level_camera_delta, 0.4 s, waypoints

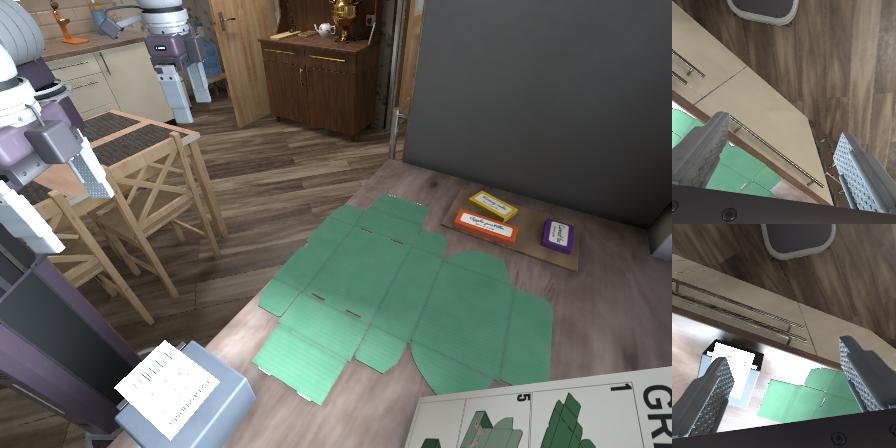R -331 239 297, 0 100 0, 1 0 100, 94. L -278 216 596, 0 100 0, 1 0 100, 94. Base. Camera 497, -1 66 75, 100 2 0

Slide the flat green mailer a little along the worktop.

R500500501500500500500 L500500501500500500500 B529542463
